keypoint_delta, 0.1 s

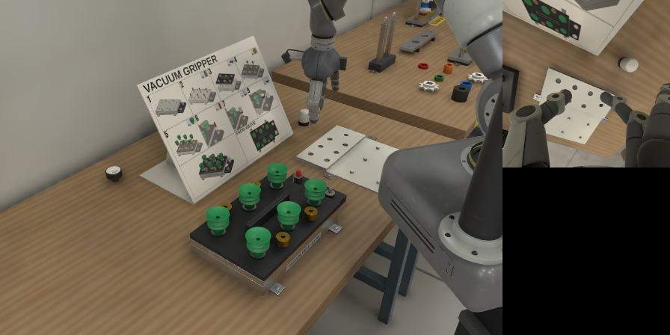R 182 599 1171, 1 100 1, 29 -1 96, 51, tips 0 -39 176, 30 125 157, 0 36 178, -30 124 157. Base. Camera 1510, 0 56 83, 100 0 0

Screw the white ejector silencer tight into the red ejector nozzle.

R494503559496500496499500505t500501500i500499501m500500500r500500500 B500500500
